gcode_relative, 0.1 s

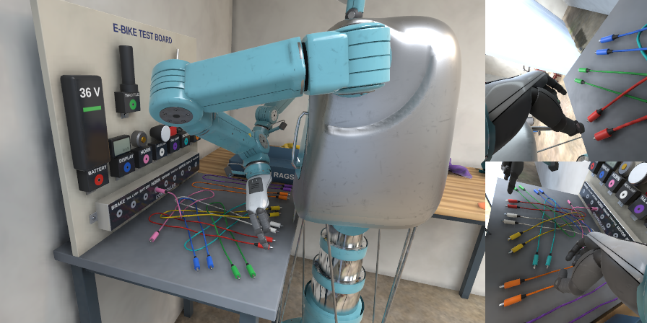R 302 -196 87, -30 7 -95, 67 73 -16, 12, tips 17 28 106, 18 66 108, 6 43 74. L 194 152 62, -34 -5 -94, 16 -99 0, 50, tips 15 -2 125, 15 -91 126, 6 -44 74. Base. Camera 92 738 429, 26 -92 -30, -96 -29 4

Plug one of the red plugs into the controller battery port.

T1 G91 G1 X0.0 Y0.0 Z0.0 A0.0 B0.0 C0.0 S12.6
T2 G91 G1 X-0.7 Y0.7 Z-0.6 A0.0 B0.0 C-0.4 S49.2
